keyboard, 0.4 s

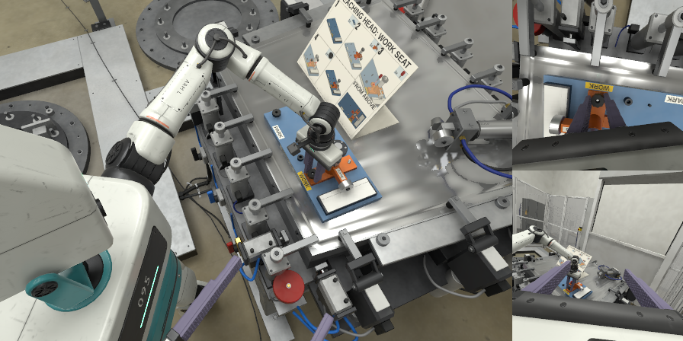R 14 457 88, 57 7 82, 82 -13 -56, 128. L 150 884 522, 1 100 0, -63 1 77, 31. Base. Camera 939, -2 86 52, 100 3 0

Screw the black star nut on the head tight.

L> e38 z15
